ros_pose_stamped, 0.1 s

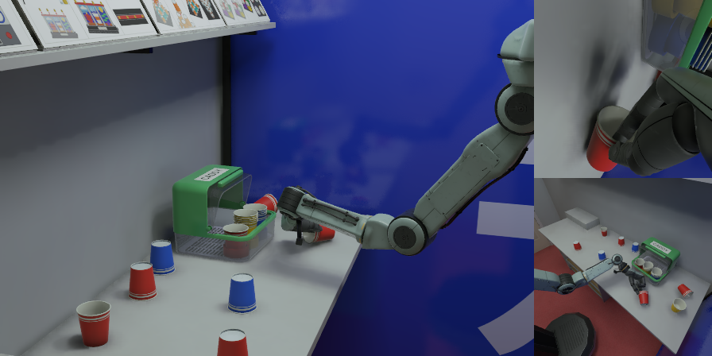R 693 -248 56, -34 -84 -41, 93 -25 -27, 0, tips 20 47 149, 22 64 151, 8 52 90, -13 48 79. Base. Camera -158 1530 742, 48 -84 -26, -87 -50 1
pose: {position: {x: 0.6929, y: -0.2483, z: 0.0558}, orientation: {x: 0.619, y: 0.569, z: -0.490, w: 0.232}}
gripper: {position: 0.0000}
thumb: {thumb_x: 0.0197, thumb_y: 0.0468, thumb_z: 0.1487}
index: {index_x: 0.0225, index_y: 0.0641, index_z: 0.1507}
middle: {middle_x: 0.0081, middle_y: 0.0524, middle_z: 0.0897}
ring: {ring_x: -0.0134, ring_y: 0.0482, ring_z: 0.0792}
base: {forward: 0.0000, left: 0.0000, turn_left: 0.000}

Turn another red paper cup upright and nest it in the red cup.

pose: {position: {x: 0.6930, y: -0.2483, z: 0.0611}, orientation: {x: 0.620, y: 0.570, z: -0.488, w: 0.230}}
thumb: {thumb_x: 0.0196, thumb_y: 0.0494, thumb_z: 0.1484}
index: {index_x: 0.0224, index_y: 0.0607, index_z: 0.1496}
middle: {middle_x: 0.0073, middle_y: 0.0524, middle_z: 0.0893}
ring: {ring_x: -0.0134, ring_y: 0.0482, ring_z: 0.0793}
